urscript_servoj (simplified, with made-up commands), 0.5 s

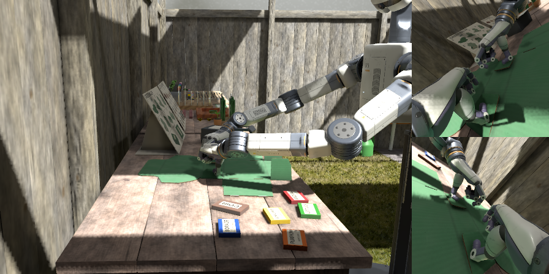R joints 56 30 -71 66 101 -19 -42, 709 -80 22, 32 33 -89, 62 64 46, 31, tips 17 16 107, 16 79 107, 6 44 75, -10 40 66, -21 39 60. L joints 52 15 -50 49 100 -39 -64, 720 25 21, 25 -39 -89, -47 75 -46, 30, tips 15 -16 107, 16 -78 107, 6 -44 74, -10 -41 67, -21 -39 60. Torso joints 659. Base. Camera 789 1378 428, -4 -98 -21, -100 4 0
right: servoj([0.9814, 0.5228, -1.2405, 1.1442, 1.7589, -0.3328, -0.7256])
right: rq_move(174)
right: set_thumb([0.017, 0.016, 0.107])
right: set_index([0.016, 0.079, 0.107])
right: set_middle([0.006, 0.044, 0.075])
right: set_ring([-0.010, 0.040, 0.066])
right: set_little([-0.021, 0.039, 0.060])
left: servoj([0.9154, 0.2645, -0.8791, 0.8637, 1.7457, -0.6742, -1.1173])
left: rq_move(176)
left: set_thumb([0.015, -0.016, 0.107])
left: set_index([0.016, -0.078, 0.107])
left: set_middle([0.006, -0.044, 0.074])
left: set_ring([-0.010, -0.041, 0.067])
left: set_little([-0.021, -0.039, 0.060])
set_torso([0.659])
set_base([0.000, 0.000, 0.0000])

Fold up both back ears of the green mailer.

right: servoj([1.1025, 0.6196, -1.3289, 1.2680, 1.7042, -0.3964, -0.5596])
right: rq_move(171)
right: set_thumb([0.014, 0.015, 0.107])
right: set_index([0.016, 0.079, 0.108])
left: servoj([0.9806, 0.3573, -0.9327, 1.0031, 1.6884, -0.7371, -0.9417])
left: rq_move(174)
left: set_thumb([0.018, -0.014, 0.107])
left: set_index([0.016, -0.078, 0.108])
left: set_middle([0.006, -0.044, 0.075])
left: set_ring([-0.010, -0.040, 0.066])
set_base([0.000, 0.000, 0.0001])
